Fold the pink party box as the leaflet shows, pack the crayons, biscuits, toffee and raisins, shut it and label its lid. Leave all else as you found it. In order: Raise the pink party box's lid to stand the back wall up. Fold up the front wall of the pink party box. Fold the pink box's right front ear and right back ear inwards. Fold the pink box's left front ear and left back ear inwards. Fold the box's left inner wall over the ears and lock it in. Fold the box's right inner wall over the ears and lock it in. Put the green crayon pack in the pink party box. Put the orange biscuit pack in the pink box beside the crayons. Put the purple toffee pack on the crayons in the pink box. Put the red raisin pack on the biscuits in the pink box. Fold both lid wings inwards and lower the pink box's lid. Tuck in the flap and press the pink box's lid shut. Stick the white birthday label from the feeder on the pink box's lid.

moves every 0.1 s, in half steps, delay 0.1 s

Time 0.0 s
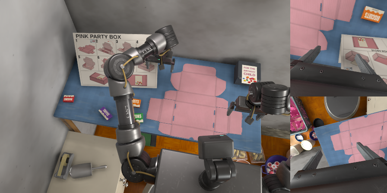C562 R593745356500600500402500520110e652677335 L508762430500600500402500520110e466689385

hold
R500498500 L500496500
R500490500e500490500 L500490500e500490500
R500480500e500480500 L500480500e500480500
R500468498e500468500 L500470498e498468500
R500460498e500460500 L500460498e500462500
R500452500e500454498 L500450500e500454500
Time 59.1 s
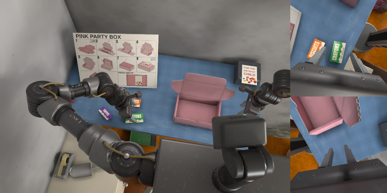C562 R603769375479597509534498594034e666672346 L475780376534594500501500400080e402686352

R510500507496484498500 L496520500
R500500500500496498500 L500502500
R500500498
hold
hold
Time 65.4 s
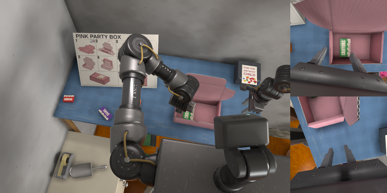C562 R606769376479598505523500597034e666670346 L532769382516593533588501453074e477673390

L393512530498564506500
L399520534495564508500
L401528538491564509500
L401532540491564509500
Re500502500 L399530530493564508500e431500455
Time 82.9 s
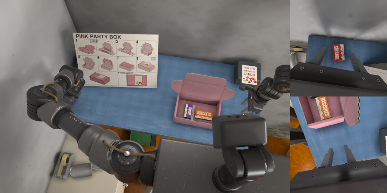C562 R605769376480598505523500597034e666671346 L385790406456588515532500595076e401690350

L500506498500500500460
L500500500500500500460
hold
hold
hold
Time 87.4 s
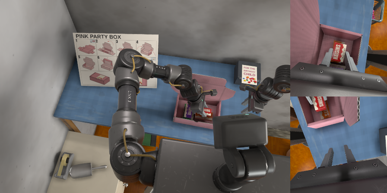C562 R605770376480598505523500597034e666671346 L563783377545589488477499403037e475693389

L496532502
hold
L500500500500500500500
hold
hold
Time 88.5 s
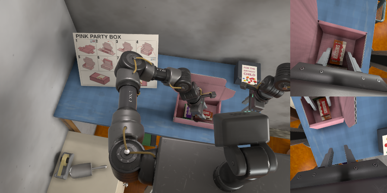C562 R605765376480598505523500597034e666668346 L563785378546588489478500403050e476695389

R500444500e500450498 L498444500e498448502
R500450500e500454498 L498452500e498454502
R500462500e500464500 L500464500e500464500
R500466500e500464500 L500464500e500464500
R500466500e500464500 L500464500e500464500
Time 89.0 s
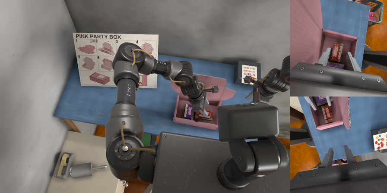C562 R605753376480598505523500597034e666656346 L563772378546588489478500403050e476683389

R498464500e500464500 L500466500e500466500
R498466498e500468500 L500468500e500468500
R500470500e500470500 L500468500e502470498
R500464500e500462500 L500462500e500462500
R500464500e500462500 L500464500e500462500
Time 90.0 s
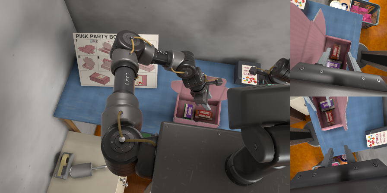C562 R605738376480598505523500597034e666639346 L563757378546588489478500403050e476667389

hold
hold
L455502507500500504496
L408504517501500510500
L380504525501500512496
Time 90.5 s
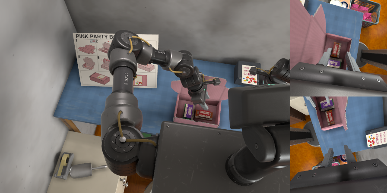C562 R606738376480598505523500597034e666639346 L557757379544589489478499403046e474667389

L376504522501502514500
L376506522501502514496
L378506525501500514500e427470486
L379504529501500514496
R500504504 L389498537501500516500
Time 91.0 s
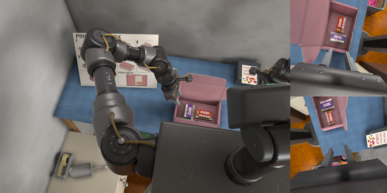C562 R605738376480598505523500597034e666639347 L525759385533594490477498403034e453660386

R494532528496500502500 L427484566501500516500
R486560553494500502500 L472468596501502514500
R467570564494500502500 L520468598501502512500
R445562560496500502496 L550478576501500510496
R431542541 L568496533499500508500
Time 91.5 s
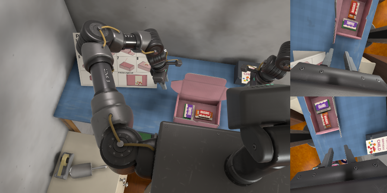C562 R600749387479598501523504597034e658647352 L515754404522597491477496403030e452652386

R430522523 L568506499500500504496
R453506508502500500496 L545506485
R480500500 L517502491502500498496
R498498500500500500496
L502500500500500500496
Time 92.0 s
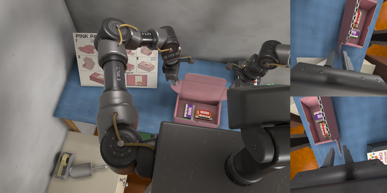C562 R589754391478598500522505597022e646653359 L526754405520598491477496403023e466653389

R502500500500500500496
L500498500500500500496
R500500498500500500496
L500500500500500500496
R500498500500500500496 L500500500
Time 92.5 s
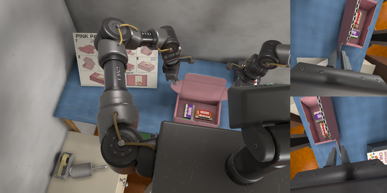C562 R589754391478598500522505597015e646653359 L526754405519598491477495403011e466653389

R500500500 L500500500500500500497
R500500500500500500497
L500500500500500500497
R500498500500500500497
hold
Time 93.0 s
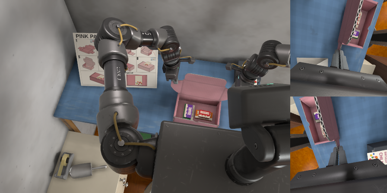C562 R589754391478598500522505597003e646653359 L527754406519598491477495403003e466653389

hold
R500500498502504500500 L500500498502496500500
R497500492504524498500 L499500490504476500506
R493500483504546496506 L497500482506454500500
R490500475506566496500e512510495 L498500474508434499500e470510494
R486500473506576498500e502510498 L500500470506424498500
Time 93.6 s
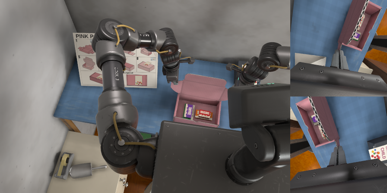C562 R588754390480598506538502592002e647654358 L526754404520598497493498400003e462654389

R482500475504582502500 L503502468502418496500
R480502476500582506500 L506504468496418494500
R477504480495582512500 L512504473491418489500
R477504482493580517500 L514504475487422487500
R479504486495564518500 L514506479487436485500
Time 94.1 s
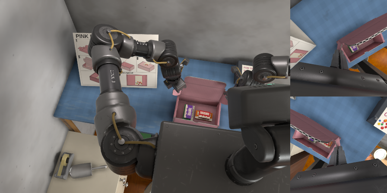C562 R584754383487597520589502545003e646658359 L527754397520597512560498420003e459659388

R483504491497548518506 L511506483489450485506
R487504493499542516500 L509506487489460485500
R486506495499540518500 L509506489489462485500
R485508491500540522506 L509508485489460481506
R483512487502536528500e534536475 L510512479490464475500e457532483
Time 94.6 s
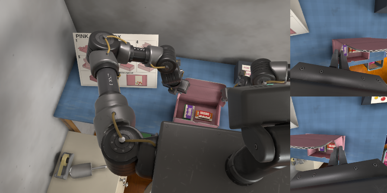C562 R580754381483595525599517501005e648664357 L530755393526595515588483455006e455664386

R482522473514516531506 L504524468499486466506e427550464
R485534461526492528500 L497534458509508463500e400570444
R487542457532474521506 L493544455519524467506e401580432
R489548461533466513500 L493550459526532474500e419578429
R493552467534462503506 L493554467531538482506e443566437
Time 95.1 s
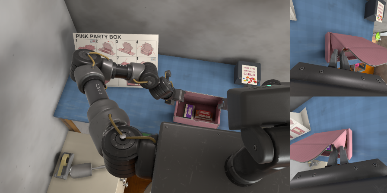C562 R576760373465585540592539499010e662679344 L530760384549585520583461460010e437678376

R498558472535462493500 L490558475535538491500
R500556480533468487506 L491556483536532499506
R499550486531476484500 L495550488534524501500
R500530494521488490500 L496532494522514502500
hold
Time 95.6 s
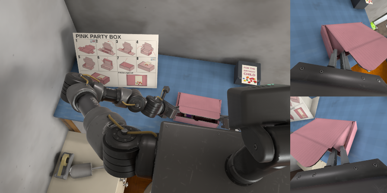C562 R574773367458575551590527534012e667697328 L529773378560575528565473429012e429692364

R500502500502498500500
L500502500
R500502500500498500508 L500502500498500498514
hold
hold
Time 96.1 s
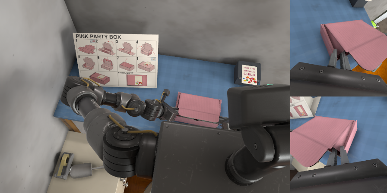C562 R575775366458574553590524537012e666699327 L528775377561574529564476427015e428694362

hold
L500498500
L492488495
L478476494500504500540
L453460506492526501540
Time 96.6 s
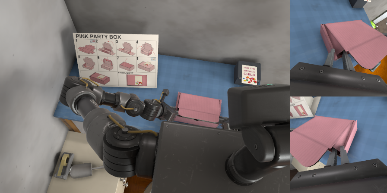C562 R575775366458574553590524537012e666699327 L527774376561574529564475427026e428694362

L438450525482548501540
L445448560474560502540
L470454582472562504536
L505462591472564504500e609434593
L536474581472564504500
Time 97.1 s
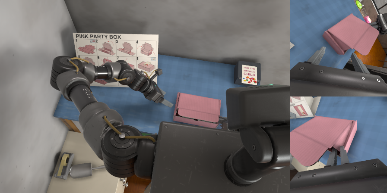C562 R574775366458574553590524537012e666699327 L516762389564576488528462412089e425674370

L566488559474560504500
L586502535476554504500
L601512516480546502500
L616514503486538501500
L623518490492526501500
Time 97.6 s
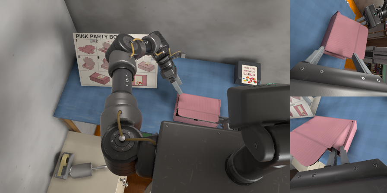C562 R575775366458574553590524537012e666699327 L535762400547569445487443419090e473670388

L628520476
L605530466
L559542465500500500500
L522546470
L504536478
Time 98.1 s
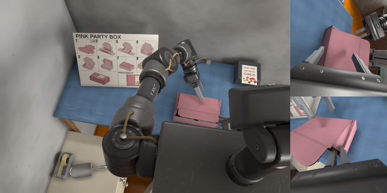C562 R575775366458574553590524537012e666699327 L559769393541568439481441422090e505681381

R498500500500500500514 L499520486
L498508494
L500502498
hold
hold
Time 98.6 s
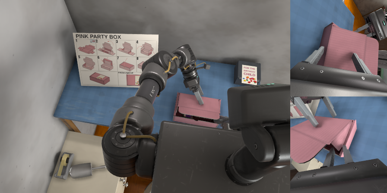C562 R574775366458574553590524537026e666699326 L559773391541568439481441422090e504684380

hold
R502494498
R509484489
R519476483492510501500
R529476484478532502500
R533478487466550503500e498480520
R531480488464554503500e488492523
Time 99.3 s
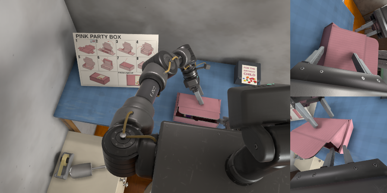C562 R578771364462577551592527527026e669696326 L559773391541568439481441422090e504684380

R531482490464552501497e473498532
R531482488466550501496e461494543
R531480486464552501500e455478561
R531480484462556501497e452454574
R529478482460560499500e455420587
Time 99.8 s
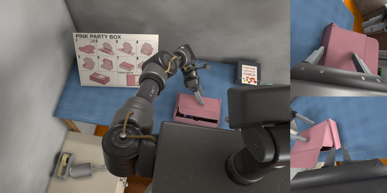C562 R586766360480590538591531474022e663694334 L559773391541568439481441422090e504684380

R524478478456562499497e455392587
R510478475454564500500e454394575
R496480474454566502497e458420553
R480484474454566502500e461444539
R466486475454566502497e462468529
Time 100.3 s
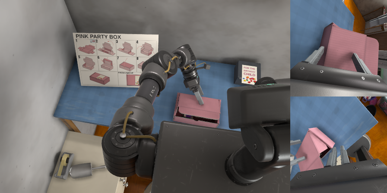C562 R590760355491599510561513422013e653672352 L559773391541567439481441422090e504684380

R460488477454564502500
R458488479456564503497
R455488480456566503500
R453490482458562505497
R443492487463554505500
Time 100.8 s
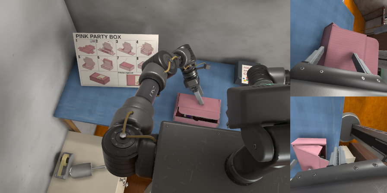C562 R580757349485596477507478403004e647670356 L559773391541568439481441422090e504684380

R428492494472542504500
R405494509484524501500
R388498521
R393504532e395500532
R415506535
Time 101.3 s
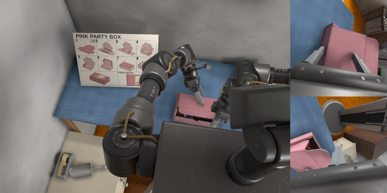C562 R559756350474589463479458412000e634676360 L559773391541568439481441422090e504684380

R454506524
hold
R504500500
hold
hold
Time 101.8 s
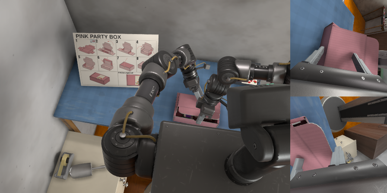C562 R548757354474589464479458412000e622676363 L559773391541567439481441422090e504684380

R498500500
R498500498
hold
hold
hold
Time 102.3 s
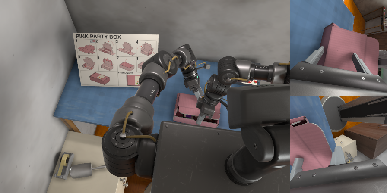C562 R548756354473589464479458412000e622676363 L559773391541567439481441422090e504684380

R500500502
R499504508498498500500 L494500498502498500500
R497508514500496500500 L488500497
R497516508504498500500 L488500497500498500500
R498524500508500499500
R500532496510500497500 L500502494498500500500
